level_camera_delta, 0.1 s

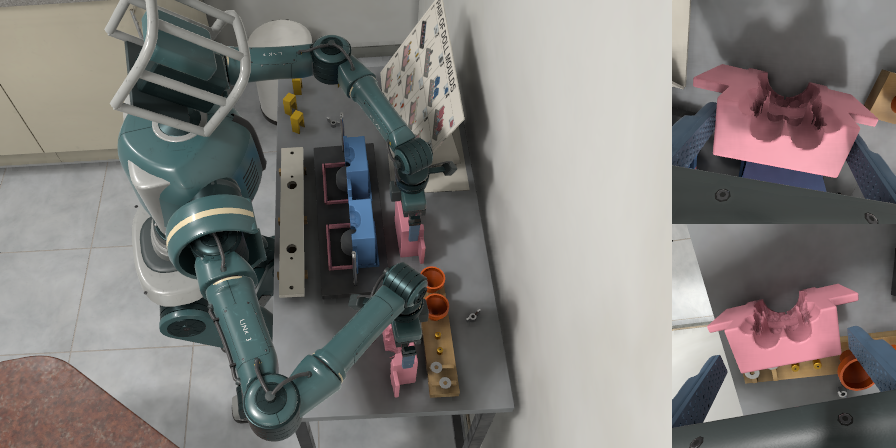R 65 1238 546, 0 100 0, -14 0 99, 110. L 100 1276 855, 0 100 1, 9 1 -100, 110. Base. Camera 1378, -4 84 55, 100 5 0

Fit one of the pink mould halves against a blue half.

R500500500 L500509500500500500500 B500500500
